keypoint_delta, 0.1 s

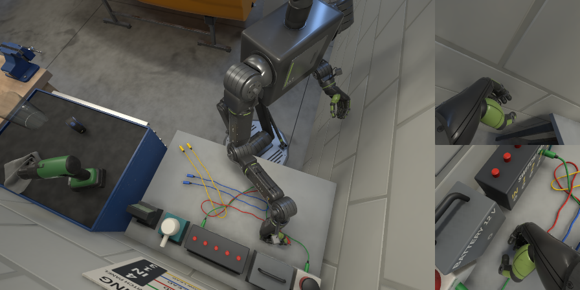R 171 919 -51, 46 68 -58, -80 59 6, 13, tips 17 27 107, 18 67 108, 6 43 74, -10 40 66, -21 39 59. L 505 874 495, -13 45 -89, -98 -19 5, 27, tips 15 -26 124, 21 -68 126, 4 -68 126, -12 -68 122, -28 -71 109. Base. Camera 954, -7 92 38, 100 7 0

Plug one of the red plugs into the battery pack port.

R505499517506494499495495490t500498500i500501500m500500500r500500499l500500499 L500500500496499501504501500t500500500i500499500m500501500r500500500l500501500 B500500500
